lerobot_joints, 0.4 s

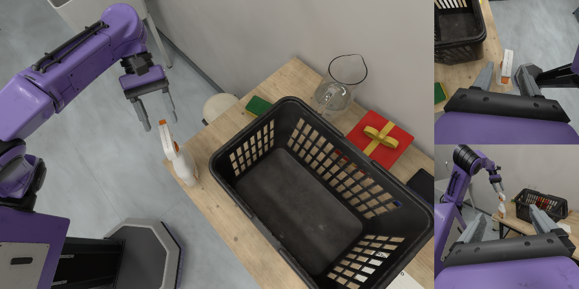R joints 139 83 91 130 137 55 -46, 326 -110 469, 26 94 -22, 95 -21 23, 94. L joints 147 -10 -66 104 117 -140 94, 407 394 291, 26 -66 -71, -93 -37 0, 55. Torso joints 758. Camera 624 129 813, -13 37 -92, 99 9 -11
{"right_j1.pos": 139.0, "right_j2.pos": 82.9, "right_j3.pos": 91.2, "right_j4.pos": 129.8, "right_j5.pos": 137.5, "right_j6.pos": 54.6, "right_j7.pos": -46.3, "right_grip.pos": 100, "left_j1.pos": 147.3, "left_j2.pos": -9.8, "left_j3.pos": -65.7, "left_j4.pos": 103.6, "left_j5.pos": 117.1, "left_j6.pos": -139.6, "left_j7.pos": 93.9, "left_grip.pos": 59, "t1.pos": 757.8}

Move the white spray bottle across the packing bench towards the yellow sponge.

{"right_j1.pos": 139.0, "right_j2.pos": 83.0, "right_j3.pos": 91.2, "right_j4.pos": 129.9, "right_j5.pos": 137.5, "right_j6.pos": 54.5, "right_j7.pos": -46.2, "right_grip.pos": 100, "left_j1.pos": 144.7, "left_j2.pos": -14.5, "left_j3.pos": -61.9, "left_j4.pos": 110.4, "left_j5.pos": 116.7, "left_j6.pos": -131.6, "left_j7.pos": 86.5, "left_grip.pos": 59, "t1.pos": 758.3}
